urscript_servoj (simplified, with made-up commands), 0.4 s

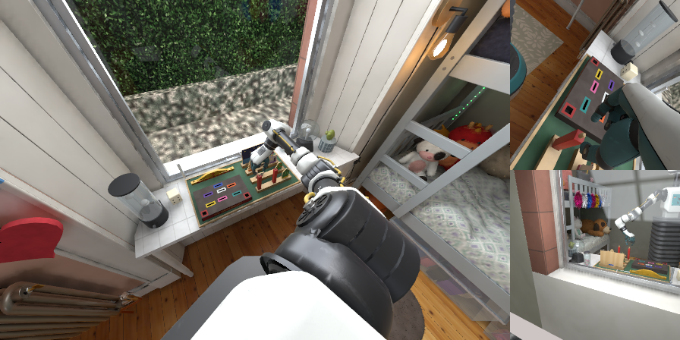R joints 19 48 67 82 -91 -86, 405 -485 903, 0 0 -100, 34 94 0, 19, tips 15 23 124, 16 70 125, 6 44 74, -10 40 66, -22 39 60. Torso joints 444. Base. Head -47 49. Camera 45 -63 1549, 45 -48 -76, -73 -68 0
servoj([0.3344, 0.8396, 1.1680, 1.4262, -1.5801, -1.4972])
rq_move(205)
set_thumb([0.015, 0.023, 0.124])
set_index([0.016, 0.070, 0.125])
set_middle([0.006, 0.044, 0.074])
set_ring([-0.010, 0.040, 0.066])
set_little([-0.022, 0.039, 0.060])
set_torso([0.444])
set_base([0.000, 0.000, 0.0000])
set_head([-0.8222, 0.8518])

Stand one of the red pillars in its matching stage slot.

servoj([0.3573, 0.8082, 1.1231, 1.3801, -1.5904, -1.5319])
rq_move(223)
set_thumb([0.015, 0.028, 0.124])
set_index([0.015, 0.065, 0.125])
set_ring([-0.011, 0.040, 0.066])
set_little([-0.022, 0.039, 0.059])
set_base([0.000, 0.000, -0.0001])
set_head([-0.8205, 0.8519])
